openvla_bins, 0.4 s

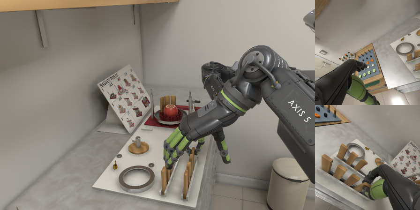R 134 174 929, 4 92 38, -95 -8 30, 5, tips 15 37 125, 24 56 126, 7 57 125, -10 40 63, -21 39 57. L 86 112 524, 4 92 39, 100 0 -10, 96, tips 15 12 123, 21 -106 124, 4 -106 125, -13 -107 122, -28 -104 102. Base. Camera 626, -4 -92 -39

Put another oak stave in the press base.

127 111 123 128 126 127 0 128 128 128 128 127 128 128 128 128 128 128 126 128 128 126 128 128 128 128 128 128 255 128 128 128 128 128 128 128 128 128 128 128 128 128 128 128 128 128 128
